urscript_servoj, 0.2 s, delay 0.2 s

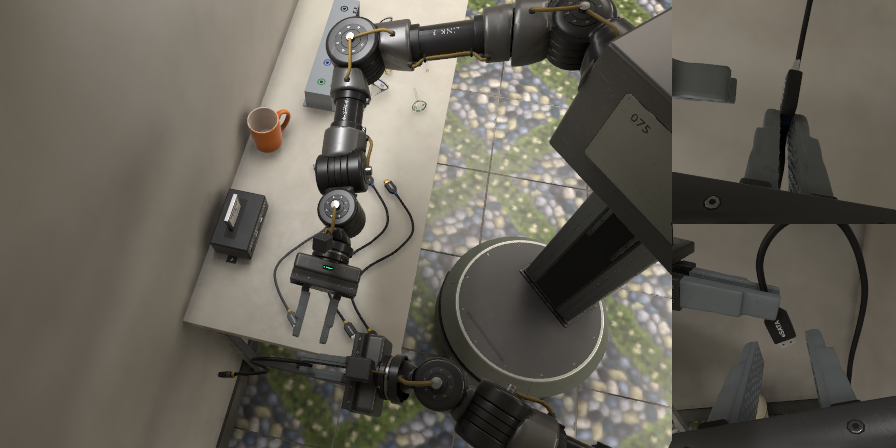R joints 75 40 -93 98 6 -14 70, 699 -97 329, 71 69 -14, 70 -70 14, 34. L joints 77 19 -79 85 -21 -25 -95, 727 -50 348, 69 -65 -32, 68 73 -2, 8. Torso joints 811. Camera 746 110 1203, -19 -37 -91, -85 52 -3
servoj([1.3105, 0.7066, -1.6268, 1.7077, 0.1111, -0.2409, 1.2286]) # right
rq_move(177) # right
servoj([1.3376, 0.3262, -1.3719, 1.4820, -0.3582, -0.4357, -1.6586]) # left
rq_move(236) # left
set_torso([0.811])

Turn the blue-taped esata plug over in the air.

servoj([1.2249, 0.7171, -1.5539, 1.7141, 0.1960, -0.2155, 1.4445]) # right
servoj([1.2365, 0.3016, -1.1917, 1.4789, -0.4448, -0.4733, -1.2294]) # left
rq_move(255) # left
